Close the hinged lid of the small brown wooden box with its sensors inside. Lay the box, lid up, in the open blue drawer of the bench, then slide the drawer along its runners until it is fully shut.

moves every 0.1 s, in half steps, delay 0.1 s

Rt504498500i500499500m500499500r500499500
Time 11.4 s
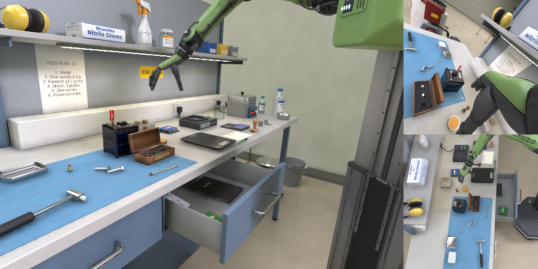C515 R463522509500600500401500483096t515488623i521606624m504606625r487607622e538423512

Rt518487494m500485501r500490501
Rt518483492i501486504m500482501r499482503
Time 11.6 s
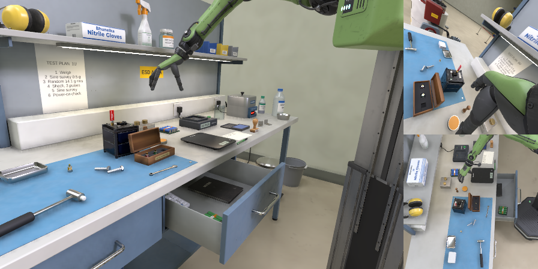C515 R463522509500600500401500483096t520485622i521604624m504603626r487604622e538423512

Rt517486492i502482503m499484501r497482502
Rt515493494i501482503m499487501r498482501
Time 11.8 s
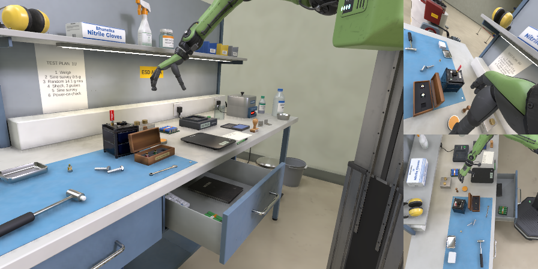C515 R463522509500600500401500483096t533474617i522594627m504590626r486591624e538423512

Rt516497494i500482501m500488501r500482499
Rt516499495i499482500m500488501r502483499
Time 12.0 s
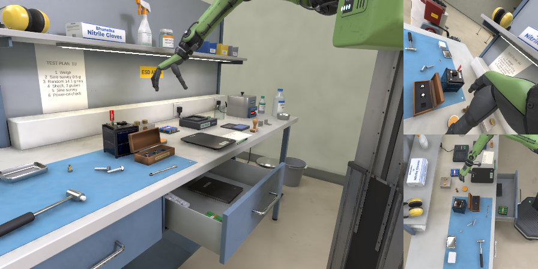C515 R463522509500600500401500483096t543472614i522584628m503583627r485580624e538423512

Rt515500495i499482499m500488500r502485498
Rt512500496i499485498m500487499r501487498
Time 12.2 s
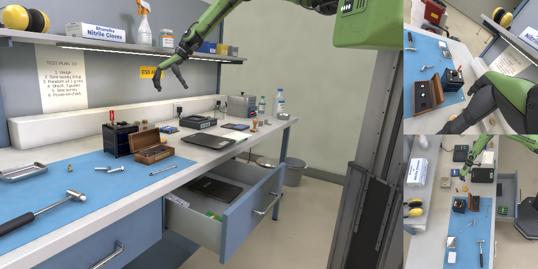C515 R463522509500600500401500483087t553471610i522571628m503575628r487570623e538423512

Rt514501494i499490498m501487498
Rt516501492i500494498m501490498
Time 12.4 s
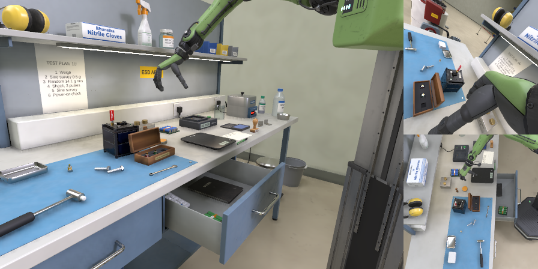C515 R463522509500600500401500483075t561475609i521564627m504567627r487563622e538423512

Rt516499490i500497499
Rt514501491
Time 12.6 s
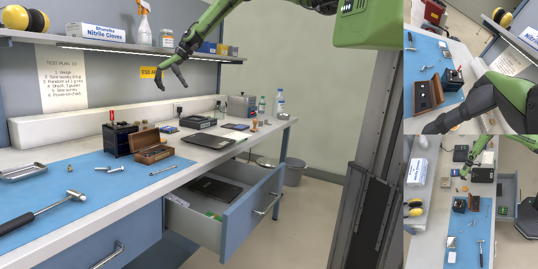C515 R463522509500600500401500483071t572475603i521561626m504562625r487562621e538423512

Rt515501489m500499500
R503494500497502503500t514501487
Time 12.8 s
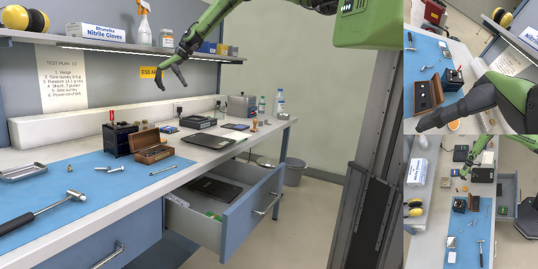C515 R463522509500600500401500483069t580477598i521561626m504561625r487562621e538423512

R506488500492506509500t513502488
R511482497485512513500t512501487
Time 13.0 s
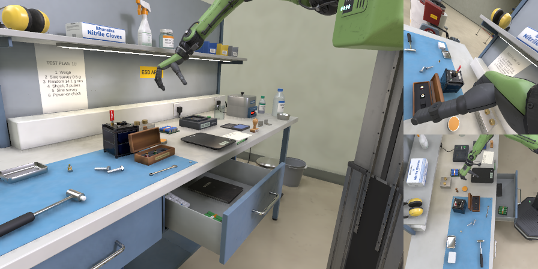C515 R463521509498600498401498485066t588480593i521561626m504561625r487562621e539423512

R513478496479514519500
R513476493476516522500t509503491
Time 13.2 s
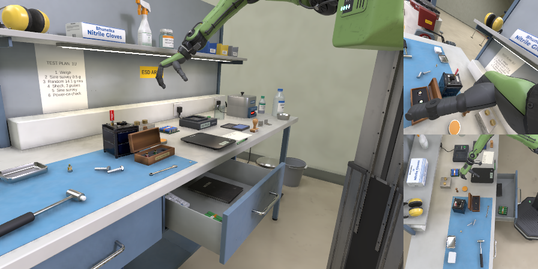C515 R464518509490599490401489491065t596481584i521561626m504561625r487562621e547425518

R510476490475516523500t510505488
R505480489475516523500t510505486
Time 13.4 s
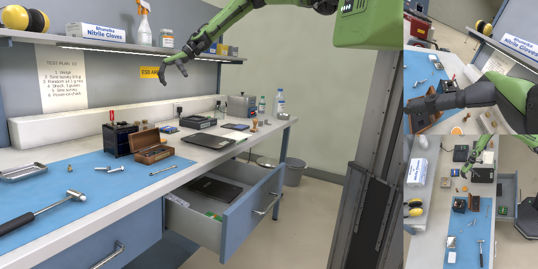C515 R464516507481596482402480499060t602486580i521561626m504561625r487562621e555430523

R501482490475516523500t509503485
R498484487475516523500t507504488
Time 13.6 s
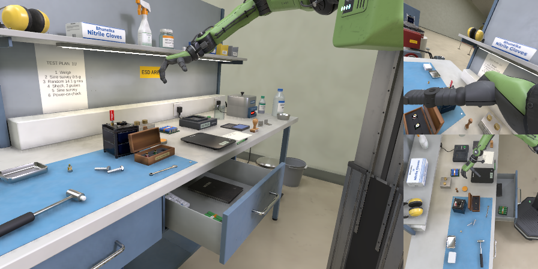C515 R464514506471592475404472507059t608487569i521561626m504561625r487562621e562437527

R496488487475516523500t506504490
R493490485476518524500t506505488
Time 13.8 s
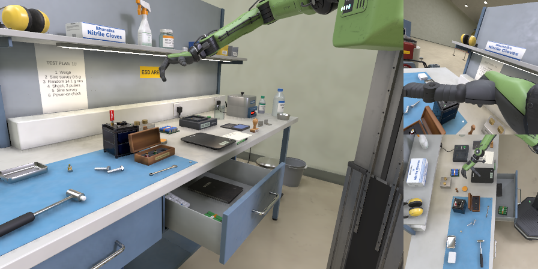C515 R463512504462587469408465516056t612490563i521561626m504561625r487562621e568445529

R487490482478518523500t506506487
R483490478479520522500t506507486
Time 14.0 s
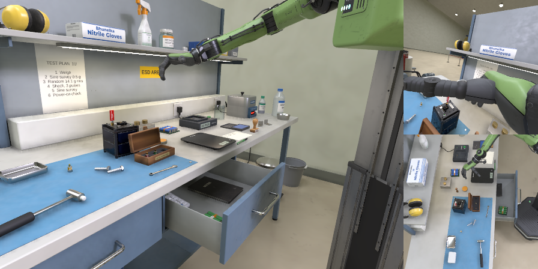C515 R462511503452580464412459525052t616493555i521561626m504561625r487562621e572456529

R477492472479524522500t505506487
R473492468482528519500t504507486
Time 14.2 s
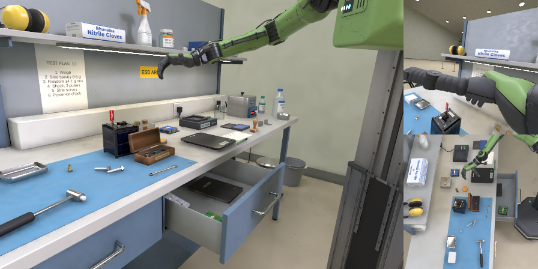C515 R460509501445575463417456533048t619498549i521561626m504561625r487562621e574461528

R468492464485530516500t503504486
R464490462486532512500
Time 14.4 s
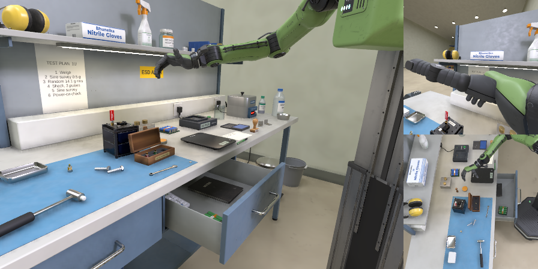C515 R456508496435568466426452547041t622504539i521561626m504561625r487562621e575480522

R458490460487532504500
R460488461490528499500
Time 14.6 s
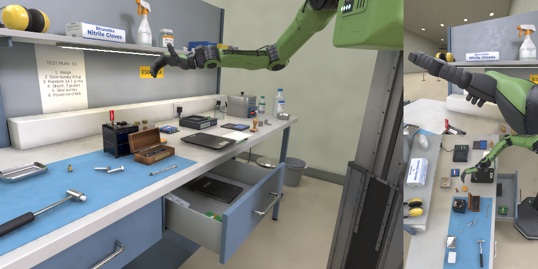C515 R451507493429564471434453558038t623508536i521561626m504561625r487562621e572493514

R467490468493520496500
R481492482496512496500
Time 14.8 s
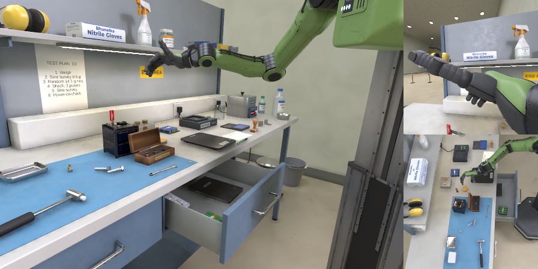C515 R447506489428565475438456565038t623507535i521561626m504561625r487562621e567500506

hold
R500498503
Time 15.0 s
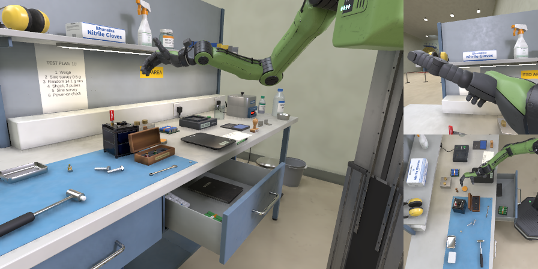C515 R446505488428565476439457567039t623507535i521561626m504561625r487562621e566502504

hold
hold
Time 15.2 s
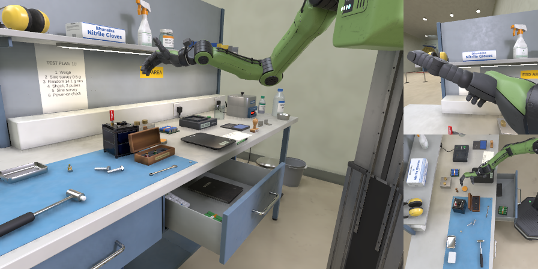C515 R446505488428565476439457567039t623507535i521561626m504561625r487562621e566502504

R500504497
R500512497e500512500
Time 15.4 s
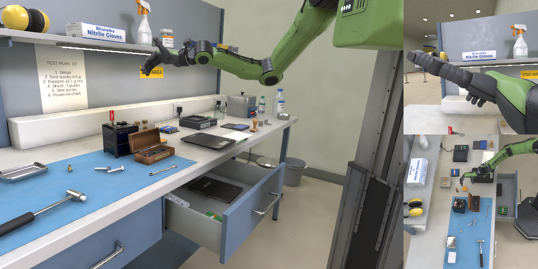C515 R446506488428565476439457567039t623506535i521561626m504561625r487562621e566502504

R500522500e500524500
R501532501e500534500
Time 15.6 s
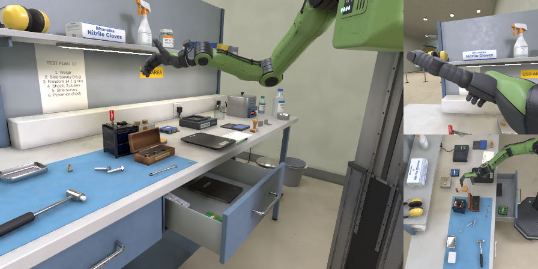C515 R446508488428565476439457567040t623506535i521561626m504561625r487562621e566504504

R500542500e501540501
R500552500e501546499
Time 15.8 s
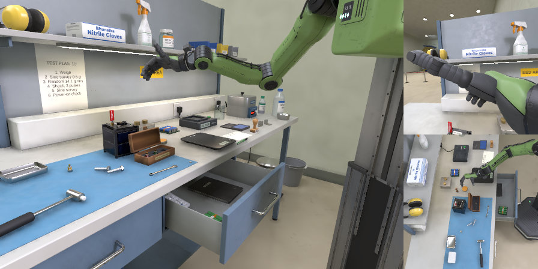C515 R446513488428565476439457567040t623506535i521561626m504561625r487562621e566509504

R501556499e503548497
R501552499e501546499
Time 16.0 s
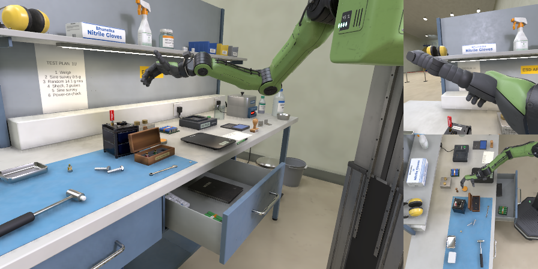C515 R446519488428565476438458566040t623506535i521561626m504561625r487562621e566514504

R500546500e500544500
R500544500e500544500
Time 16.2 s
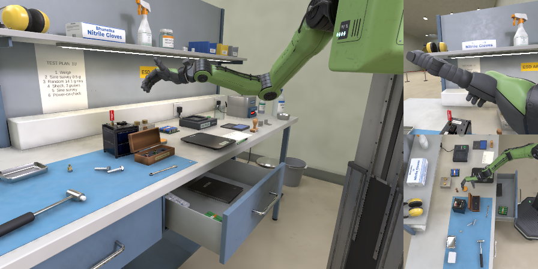C515 R446524488428565476438458566040t623506535i521561626m504561625r487562621e566519504

R501544499e500544500
R501544499e500544500
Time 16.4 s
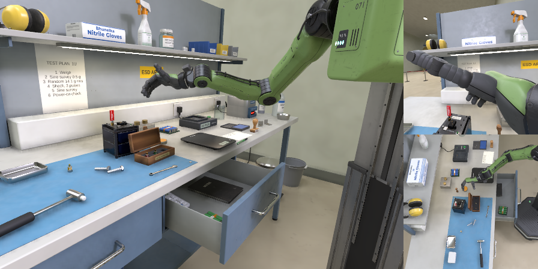C515 R446529488428565476438458566040t623506534i521561626m504561625r487562621e566524504

R501548499e501546499
R500546500e499546499
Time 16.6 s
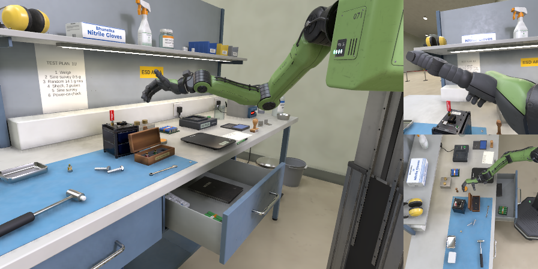C515 R447534488429565476438458566040t623506534i521561626m504561625r487562621e566529504

R500546500e499546499
R500546500e500546500
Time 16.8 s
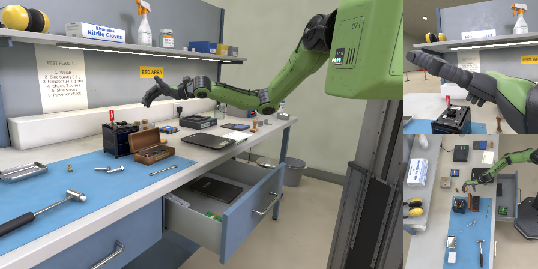C515 R446539488428565476438458566040t623505534i521561626m504561625r487562621e566534504

R501546499e500544500
R501546499e500544500
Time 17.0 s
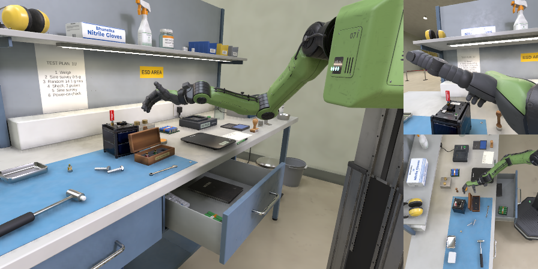C515 R446544488429566476438458566040t623505534i521561626m504561625r487562621e566539504

R501546499e500546500
R500544500e499544499
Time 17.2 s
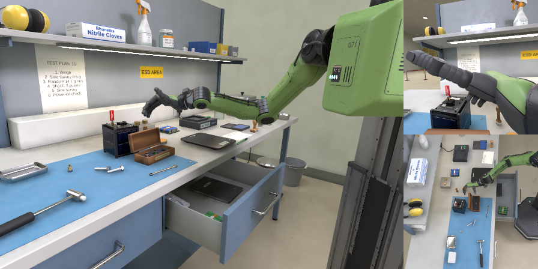C515 R447549488429566476438458566040t623505534i521561626m504561625r487562621e566544504

R499538499e499542501
R500528497e497538503
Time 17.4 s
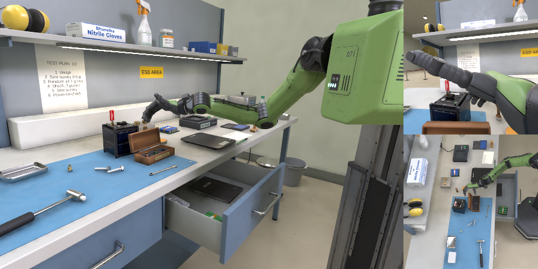C515 R446552488428565476439458566040t623505534i521561626m504561625r487562621e566546504

R501516499e499522501
R500506500
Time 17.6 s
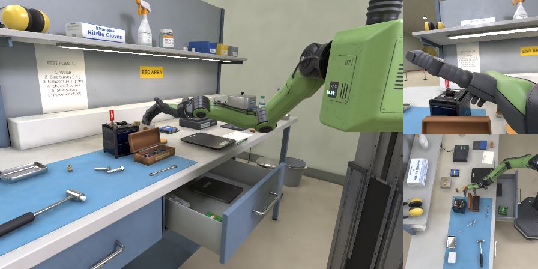C515 R446555488428565476439457567041t623505534i521561626m504561625r487562621e566552504

hold
hold
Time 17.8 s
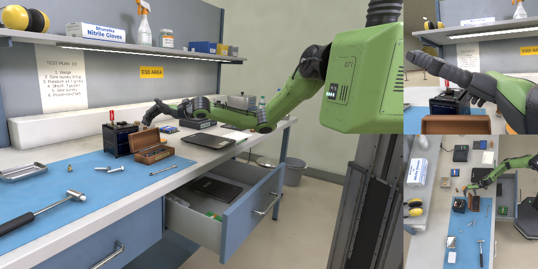C515 R446555488428565476439457567041t623505534i521561626m504561625r487562621e566552504

hold
R504522501499498499500
R506544503499498496500
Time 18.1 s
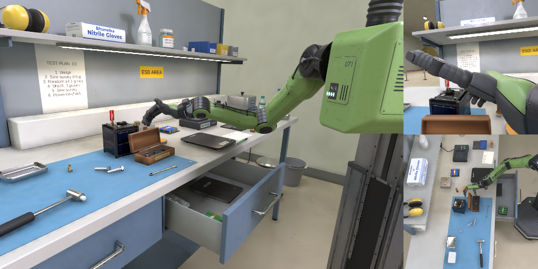C515 R446555488428565476439457567041t623505534i521561626m504561625r487562621e566552504

R503550503499498496500
R501542499499498496500
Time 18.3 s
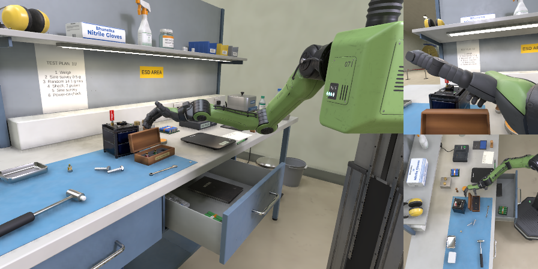C515 R447561489430566475437459566041t623505534i521561626m504561625r487562621e567553503

R510524493497498497500
R521502487
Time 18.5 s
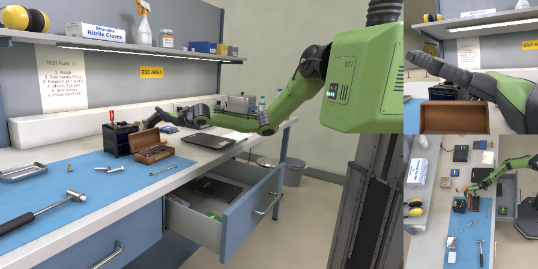C515 R447565488431567473436460566041t623505534i521561626m504561625r487562621e568554502

R532488481499498499500
R538484478500498497500
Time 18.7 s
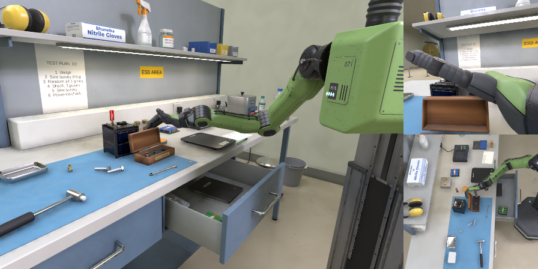C515 R450565487431567472436461566041t623505534i521561626m504561625r487562621e570553504

R538488475503498494500
R538492475508500491500
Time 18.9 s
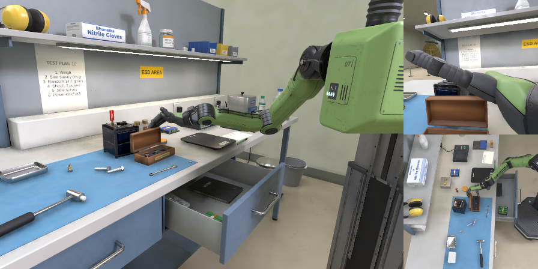C515 R454563484432568472434462565041t623505534i521561626m504561625r487562621e573552506

R538500472515500487500
R535508472518500484500
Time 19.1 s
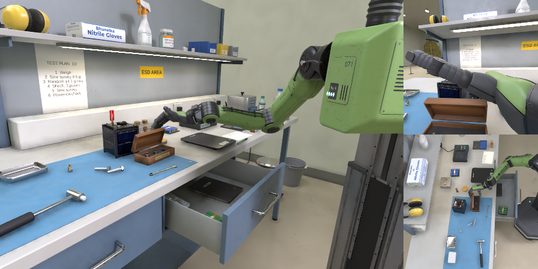C515 R458562482435572475433462564041t623505534i521561626m504561625r487562621e574552506

R531516474519498483500
R528520477519498483500
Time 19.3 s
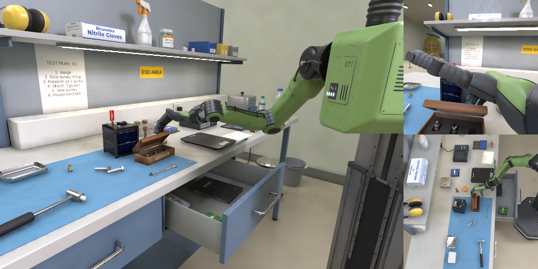C515 R462564479440577480431462561041t623505534i521561626m504561625r487562621e574554504

R525526480518498481500
R521530481515496481500
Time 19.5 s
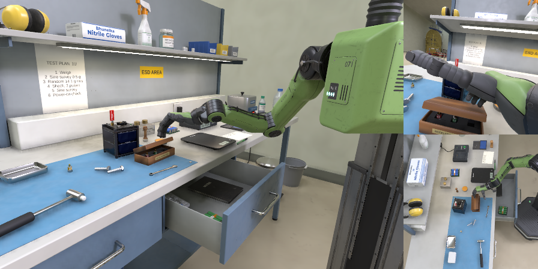C515 R465566477445582485428462558041t623505534i521561626m504561625r487562621e574557501

R514528486512496484500
R508522491510498487500
